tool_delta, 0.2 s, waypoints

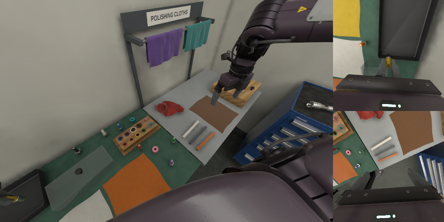R 252 336 363, 0 100 0, 92 0 38, 110. L -587 532 33, 0 100 0, -70 0 72, 14. Base. Camera 683, 0 75 66, 100 0 0

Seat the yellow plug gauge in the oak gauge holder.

R499499500500500500500 L471509499500500501486 B500500500
